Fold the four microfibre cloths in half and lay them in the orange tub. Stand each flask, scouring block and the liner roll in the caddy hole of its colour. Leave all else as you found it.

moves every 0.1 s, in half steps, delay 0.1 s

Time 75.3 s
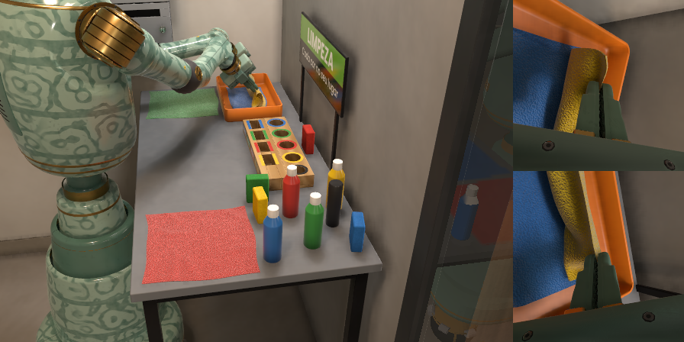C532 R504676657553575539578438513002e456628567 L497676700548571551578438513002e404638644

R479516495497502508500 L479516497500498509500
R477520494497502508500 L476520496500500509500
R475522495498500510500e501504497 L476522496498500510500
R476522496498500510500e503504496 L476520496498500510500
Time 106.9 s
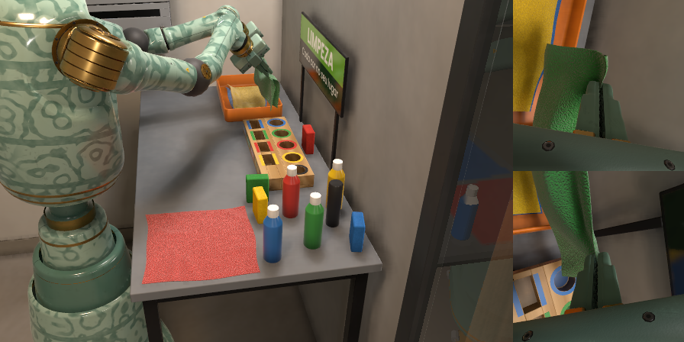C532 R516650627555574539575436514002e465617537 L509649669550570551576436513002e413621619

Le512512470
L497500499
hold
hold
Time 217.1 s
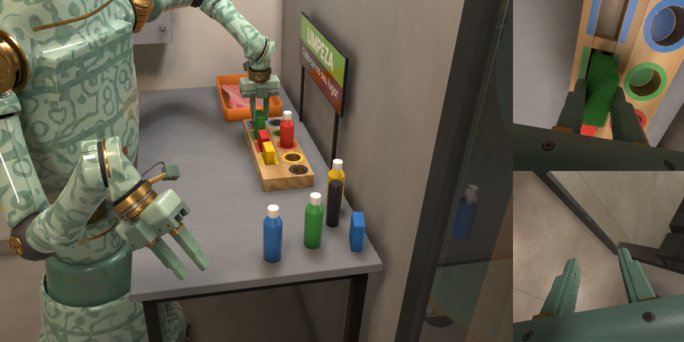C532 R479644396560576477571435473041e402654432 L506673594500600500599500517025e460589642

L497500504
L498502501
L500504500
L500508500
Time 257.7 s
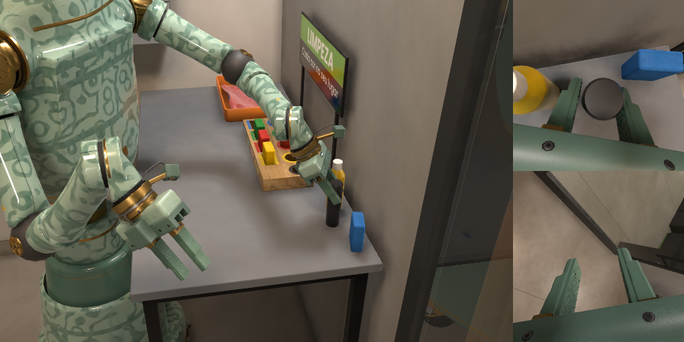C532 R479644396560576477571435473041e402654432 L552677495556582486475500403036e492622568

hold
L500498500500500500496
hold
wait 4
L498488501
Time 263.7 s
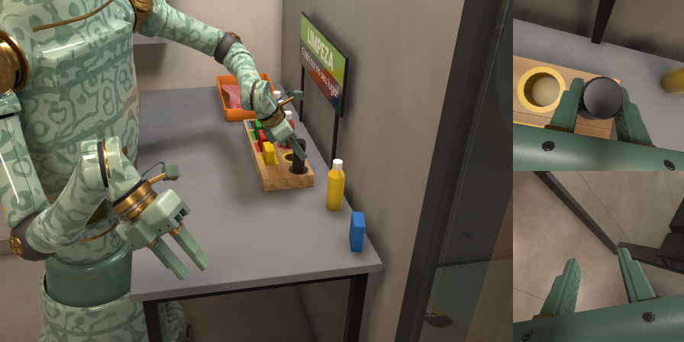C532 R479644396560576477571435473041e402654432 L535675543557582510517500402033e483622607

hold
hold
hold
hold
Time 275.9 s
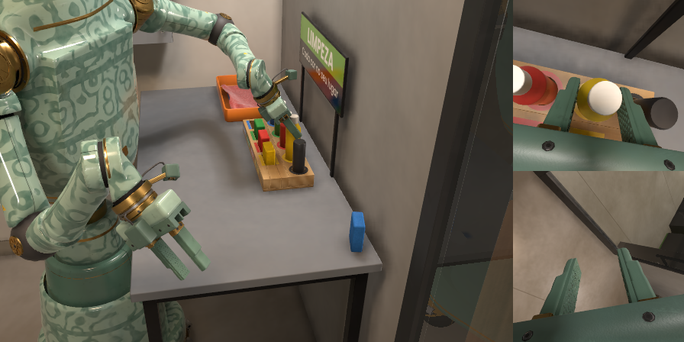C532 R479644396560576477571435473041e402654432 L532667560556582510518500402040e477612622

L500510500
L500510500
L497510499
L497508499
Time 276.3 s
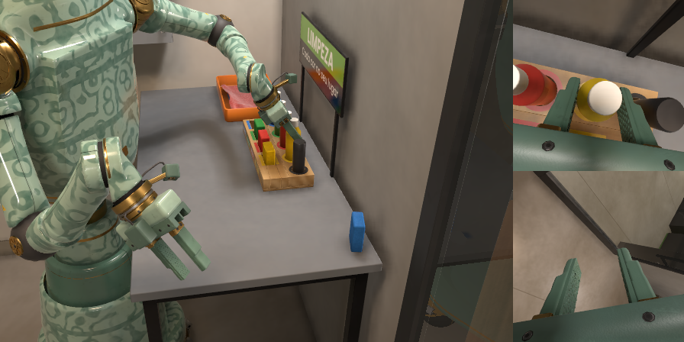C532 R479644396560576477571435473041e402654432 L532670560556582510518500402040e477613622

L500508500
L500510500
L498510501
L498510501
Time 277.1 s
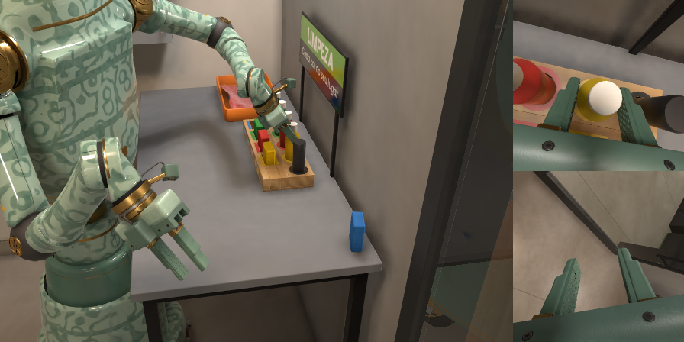C532 R479645396560576477571435473041e402654432 L531673560557582510517500402040e477615621

hold
hold
hold
L500498500500498500513
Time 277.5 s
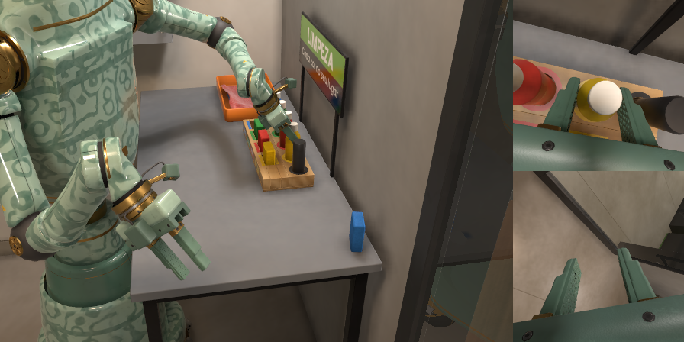C532 R479644396560576477571435473041e402654432 L532673560556582510518500402040e477615621

hold
hold
L500500500
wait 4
L491490500
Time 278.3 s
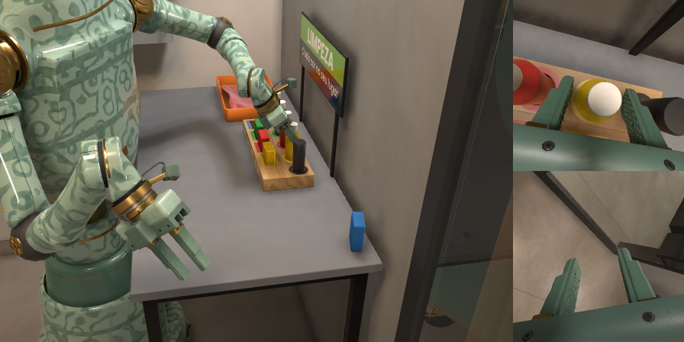C532 R479644396560576477571435473041e402654432 L532673560556582511518500402053e477615621

L483478497
L475466495
L468456494500502500500
L461442493
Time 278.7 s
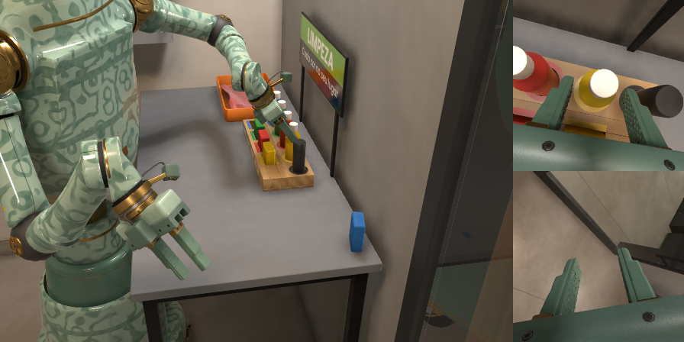C532 R479644396560576477571435473041e402654432 L527667559556582511518500402053e477613622

L456434493500500500503
L465446488500502500500
L479464479501504497508
L495480458501504497500
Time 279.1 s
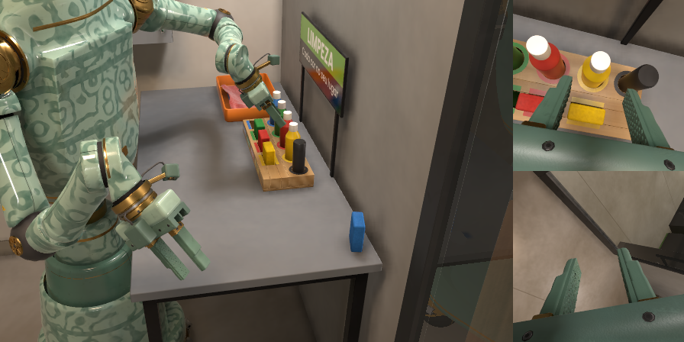C532 R479644396560576477571435473041e402654432 L520655557557581509516500401062e477610624

L507490434501506497506
L518494415501508497500
L523494406501510497504
L523496408499510498500
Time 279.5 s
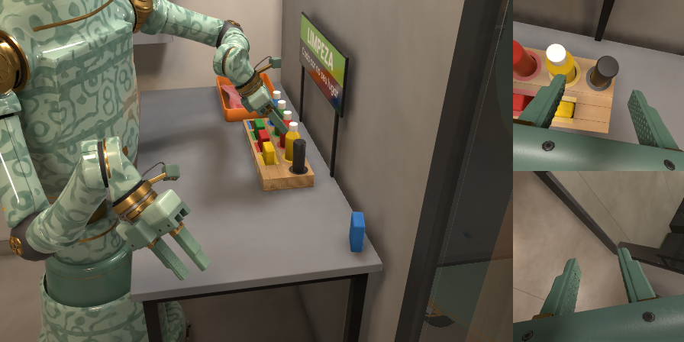C532 R479644396560576477571435473041e402654432 L522653542559580507511500401072e484615612

L522498413498508496500
L523500420500508496500
L524502423500508496500
L528506426499508494500
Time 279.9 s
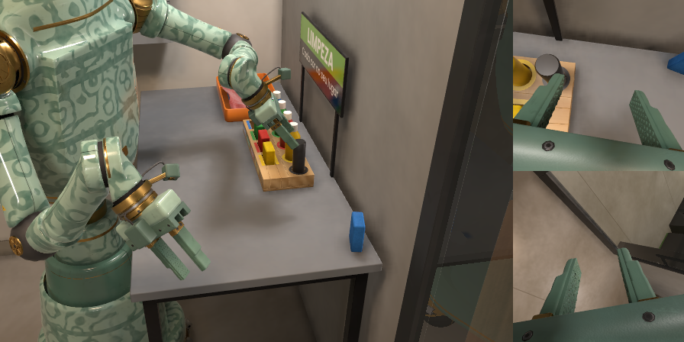C532 R479644396560576477571435473041e402654432 L527653523561579504505501400072e490619594

L530510425499508494500
L530510425499508494500
L529512428497508495500
L530516429497508495500
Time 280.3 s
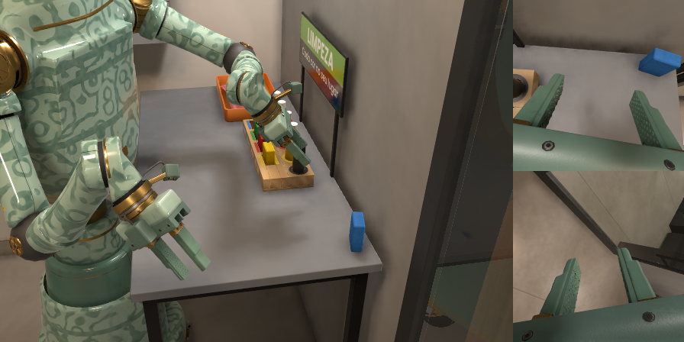C532 R479644396560576477571435473041e402654432 L534655506564576500499501400072e493621579

L531516433499508494500
L531518436500508496500
L531522437499506498500
L533530441499506498500
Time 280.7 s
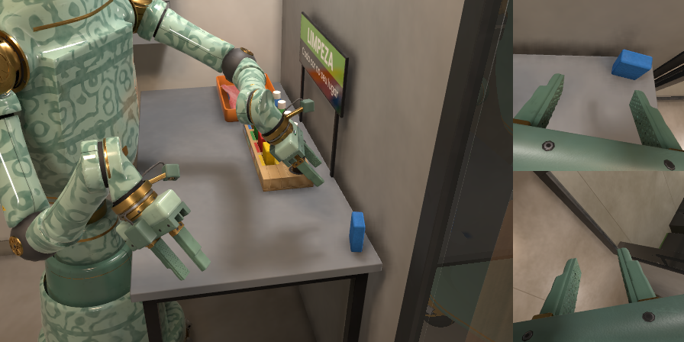C532 R479644396560576477571435473041e402654432 L541659491566575497494501400072e493620566

L536538446
L535538454
L530536462497504499500
L522530473
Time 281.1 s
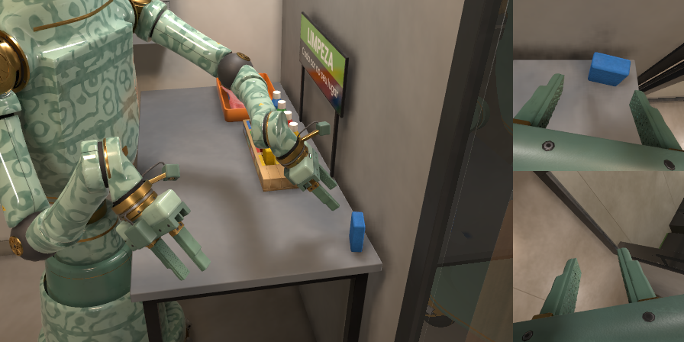C532 R479644396560576477571435473041e402654432 L548667479567574496492501400072e491619552

L516522483
L510510493
hold
hold
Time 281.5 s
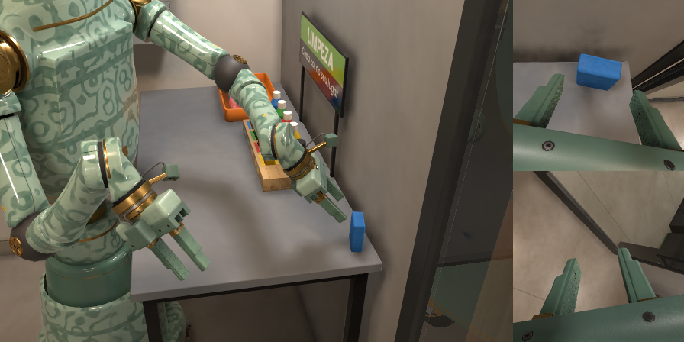C532 R479644396560576477571435473041e402654432 L551671476567574494491500400072e489618546

hold
hold
L498502501
L499502503
hold
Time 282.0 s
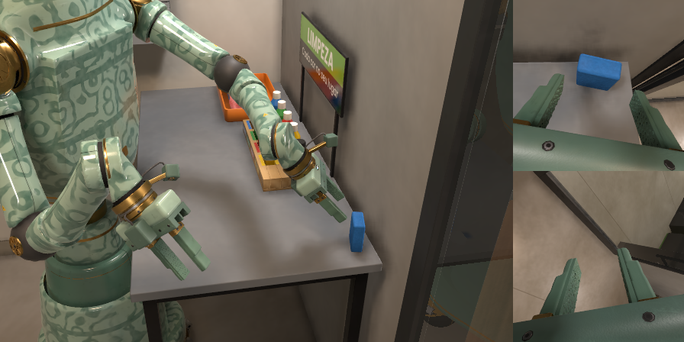C532 R479644396560576477571435473041e402654432 L551672476567574494491500400072e489618546

hold
hold
L504504500
L509508500
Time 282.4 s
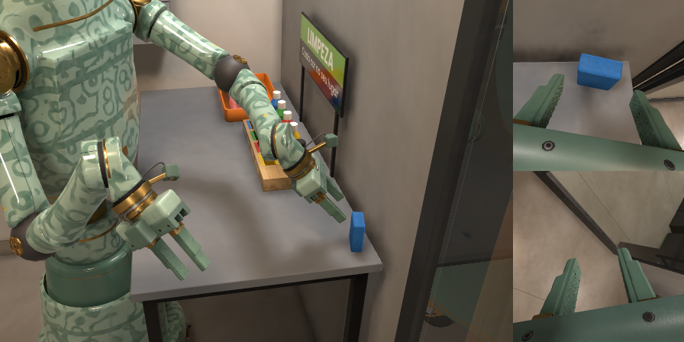C532 R479644396560576477571435473041e402654432 L551672476567574494491500400072e489618546

L514512497
L519518497
L524524499
L526526498
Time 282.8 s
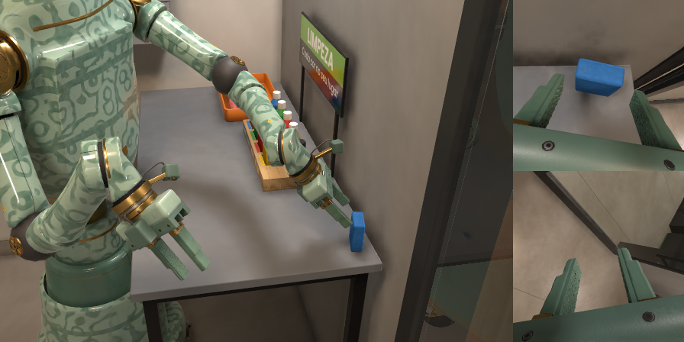C532 R479644396560576477571435473041e402654432 L555676476567574494491500400072e488618543

L526524498
L521520498500500500500
L514514497
L508510498
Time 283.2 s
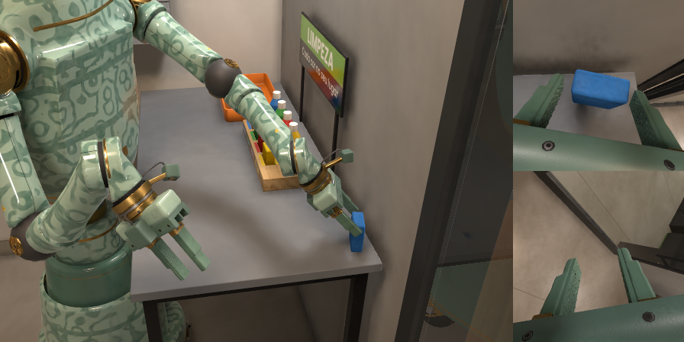C532 R479644396560576477571435473041e402654432 L561681475566575494491500400072e484617535

L504504500
hold
hold
hold
L498500501500500500497
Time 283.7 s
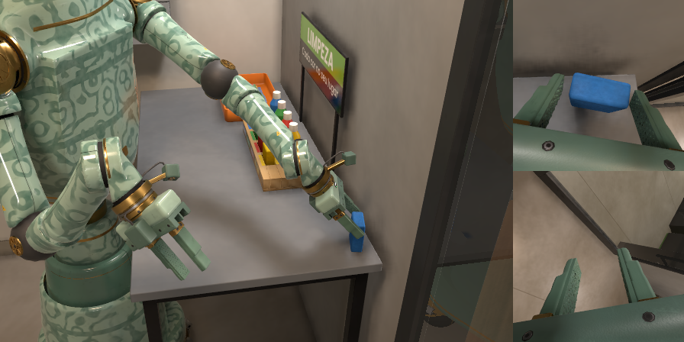C532 R479644396560576477571435473041e402654432 L562682475567574494491500400072e482616531

hold
L500500500500500500497
hold
L498498501500500500497
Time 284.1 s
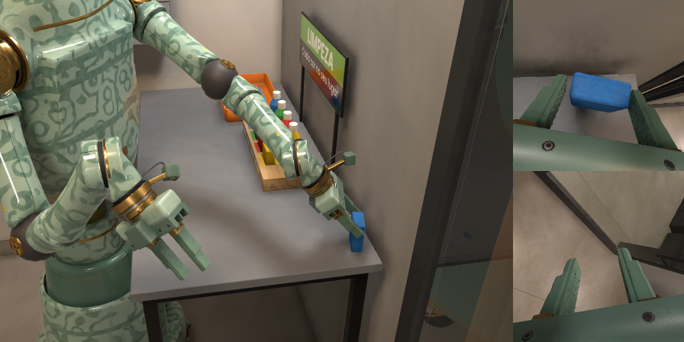C532 R479644396560576477571435473041e402654432 L562682475567574494491500400066e482616531

hold
L501500502500500500497
hold
L498498501500500500497
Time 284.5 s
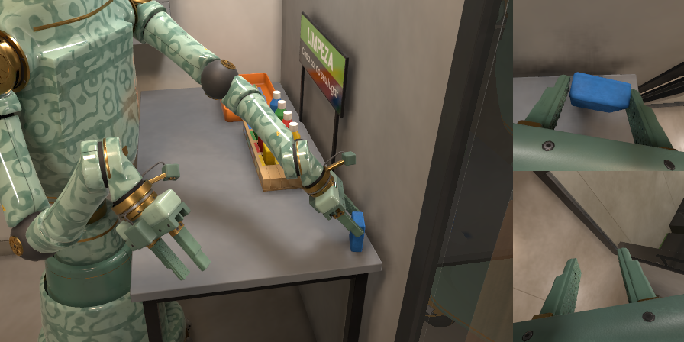C532 R479644396560576477571435473041e402654432 L562682475566574494491500400060e482616531

L498498501
L500498500500500500497
L499498498
hold
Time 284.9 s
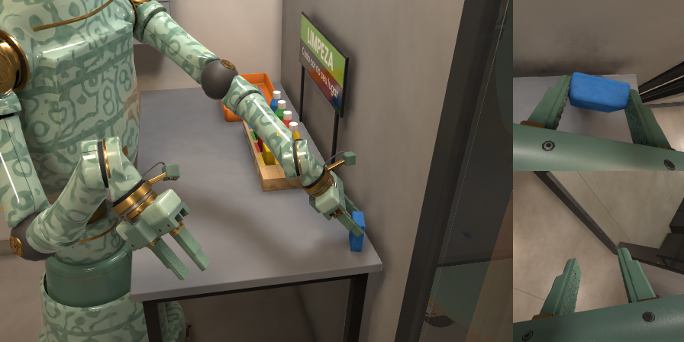C532 R479644396560576477571435473041e402654432 L562682475566575494491500400058e482616531

hold
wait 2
L498486501
L496472502
L492460502
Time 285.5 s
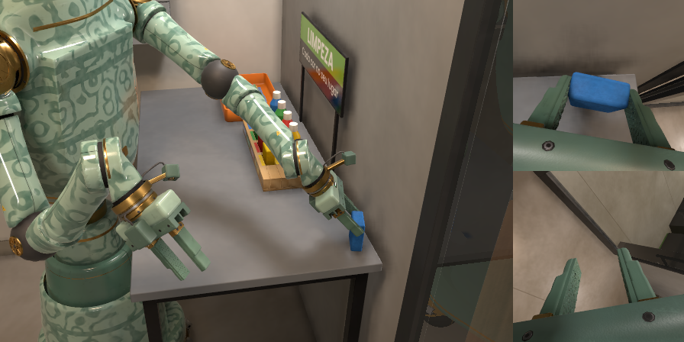C532 R479644396560576477571435473041e402654432 L562681475566574494491500400057e483616533

L485452505500498500500
L469448518
L453450530499498503500e531504576
L445458543
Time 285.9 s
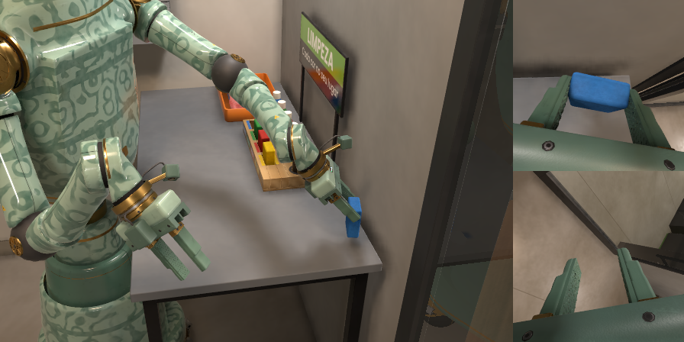C532 R479645396560576477571435473041e402654432 L558671477567574495492500400057e489616543

L444466550500498504500
L446474554501498506500
L449480554501498506500
L449484559502496508500
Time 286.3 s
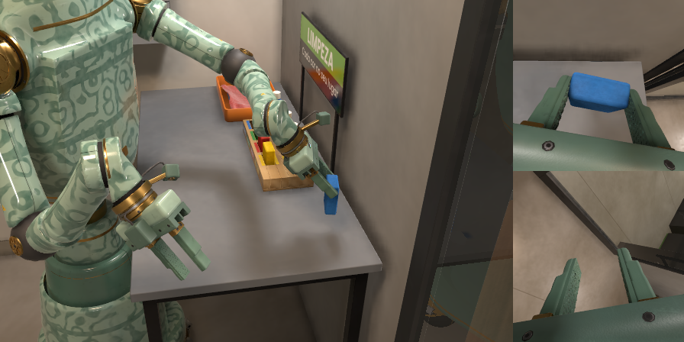C532 R479644396560576477571435473041e402654432 L546663487565576495493499400057e493619560

L451484563502496508500
L452486564502496508500
L453488568502496508500
L455492571502496508500
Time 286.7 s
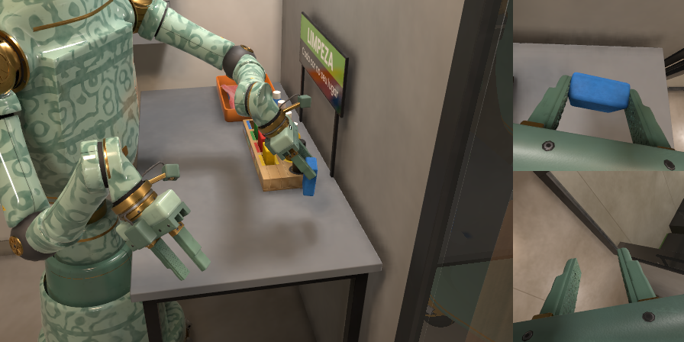C532 R479644396560576477571435473041e402654432 L535659501561579496495499400057e493621574

L462492572502496508500
L468494574502496508500
L470496575500496509500
L473498576499496512500
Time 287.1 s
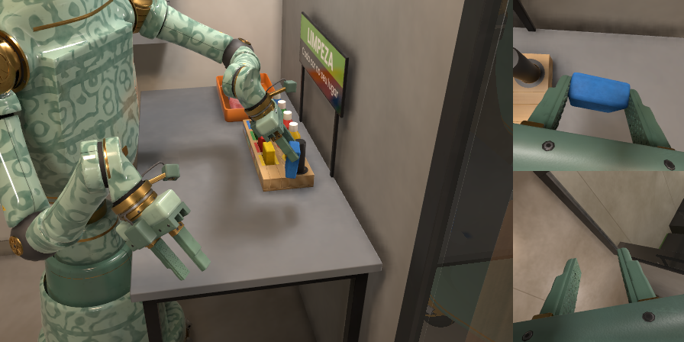C532 R479644396560576477571435473041e402654432 L526657517557582498497500400057e491620589

L476498577502494513500
L476498577502494513500
L476500577500494513500
L476500577500494513500
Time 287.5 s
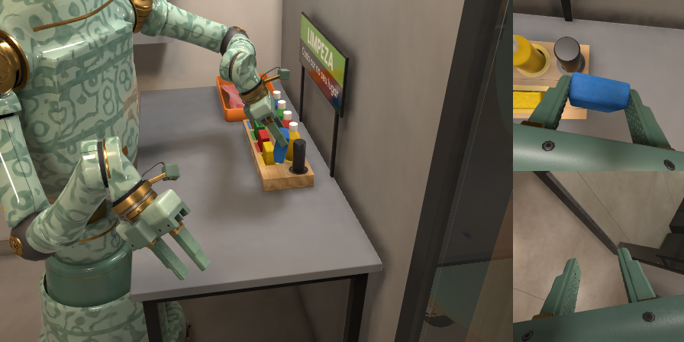C532 R479644396560576477571435473041e402654432 L521656533550586500500500400057e487616605

L478500578500496513500
L478500578501496511500
L478500578502494508500
L483500578500494504500
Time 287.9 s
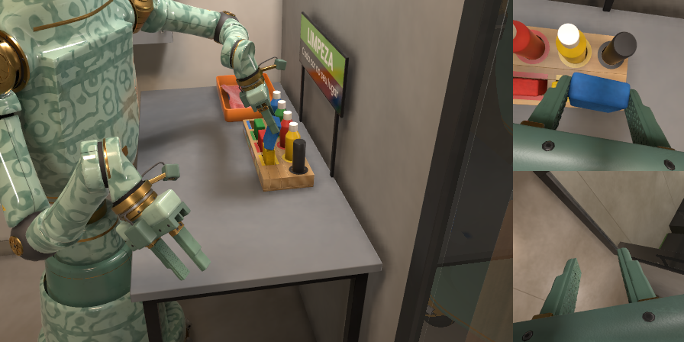C532 R479644396560576477571435473041e402654432 L516656550542591501504500400057e480609621

L485500577499496503500
L486500579499496503500
L487500578502494504500
L487498578
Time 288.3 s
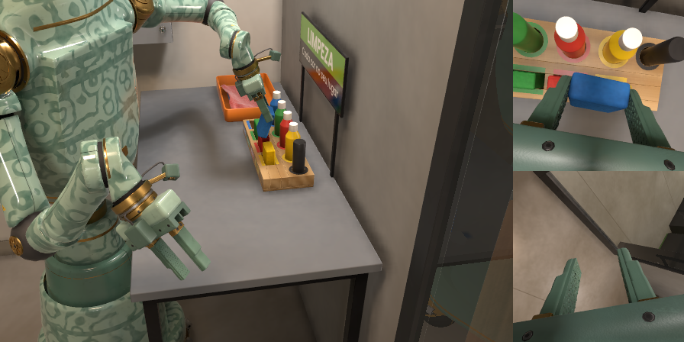C532 R479644396560576477571435473041e402654432 L512656568539592502508499400057e469599635

L487498578499496503500
L484500580500494500500
L482500580502494495500
L481502583502496490500
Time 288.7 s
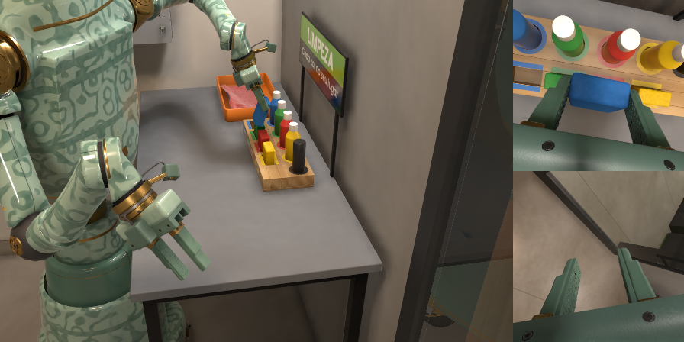C532 R479644396560576477571435473041e402654432 L509656583538592504511500401057e456584644

L480504586501496488500
L482506580503496487500e442444509
L483510569502496486500e453466503
L487518555504496480500e465484506
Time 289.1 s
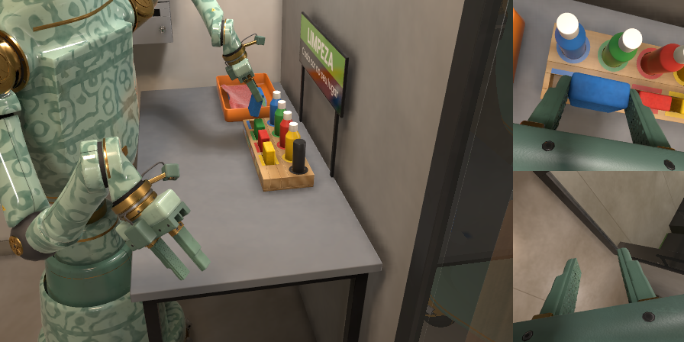C532 R479644396560576477571435473041e402654432 L505657603546589507514500401057e443568647

L489526541505498475500
L492534524505498475500
L496538511505500478500
L501532502503500483500
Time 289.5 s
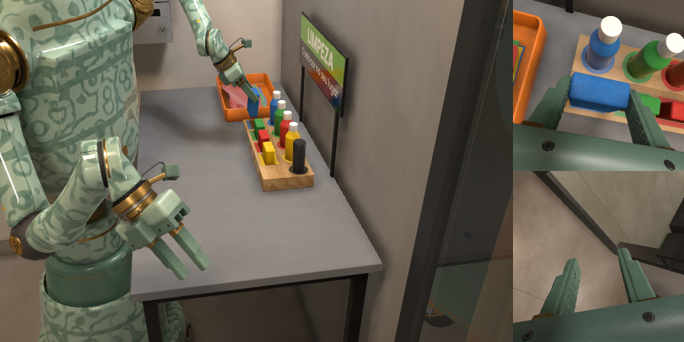C532 R479644396560576477571435473041e402654433 L502663613560580510517500401057e438569648

L500526500
L500514500501500497500
L499504498
hold
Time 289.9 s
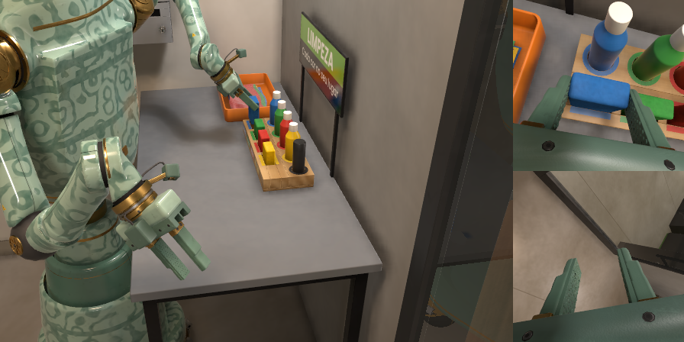C532 R479644396560576477571435473041e402654432 L502669613566574511517500401057e441574648

hold
hold
L503502501
L506506499
L506508499499502498500
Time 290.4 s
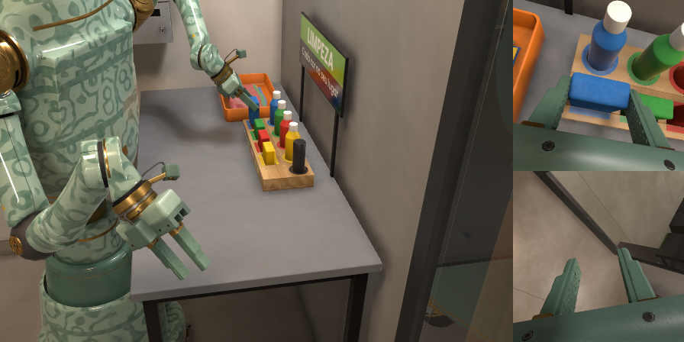C532 R479644396560576477571435473041e402654433 L503669613566574511517500401057e442574648

L503510501
L500510500500500500500
L499510498
L500510500
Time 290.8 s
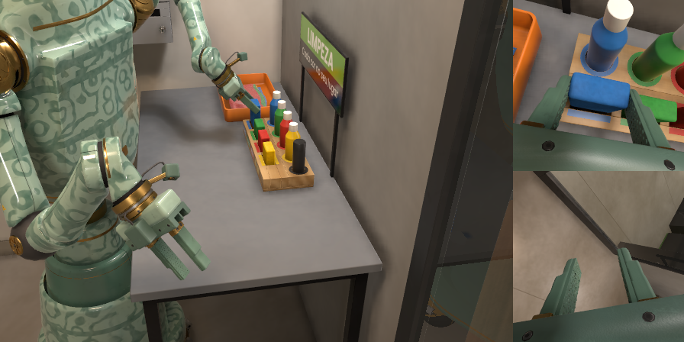C532 R479644396560576477571435473041e402654433 L504672613566574510516500401057e443576648

L498510501
L498512501
L500512500
L500510500
